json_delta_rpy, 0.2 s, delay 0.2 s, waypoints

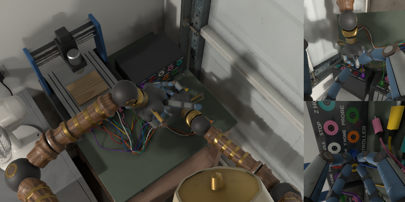R 886 32 874, 84 48 -26, -52 54 -66, 25, tips 0 -23 180, 22 0 179, 0 21 179, -21 0 179. L 668 48 1099, 26 -45 -86, -92 17 -37, 31, tips 0 25 163, 143 0 160, 0 -25 163, -146 0 157. Base. Camera 3 113 2301, 50 -2 -87, -9 -100 -3

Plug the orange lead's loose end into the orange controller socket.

{"right": {"position": {"x": -44.2, "y": -46.4, "z": 40.0}, "rotation": {"roll": 9.0, "pitch": 11.8, "yaw": -5.0}, "grip": 0.15, "thumb": {"thumb_x": 0.0, "thumb_y": -3.2, "thumb_z": -1.0}, "index": {"index_x": 4.3, "index_y": 0.0, "index_z": -0.6}, "middle": {"middle_x": 0.0, "middle_y": 5.5, "middle_z": 0.0}, "ring": {"ring_x": -5.3, "ring_y": 0.0, "ring_z": -0.6}}, "left": {"position": {"x": 0.0, "y": -0.4, "z": 0.0}, "rotation": {"roll": 0.2, "pitch": -0.1, "yaw": 0.0}, "thumb": {"thumb_x": 0.0, "thumb_y": 0.1, "thumb_z": 0.0}, "index": {"index_x": 3.8, "index_y": 0.0, "index_z": -3.8}, "middle": {"middle_x": 0.0, "middle_y": 0.3, "middle_z": 0.6}, "ring": {"ring_x": -0.2, "ring_y": 0.0, "ring_z": -0.2}}, "base": {"forward": -0.3, "left": -0.2, "turn_left": 0.0}}
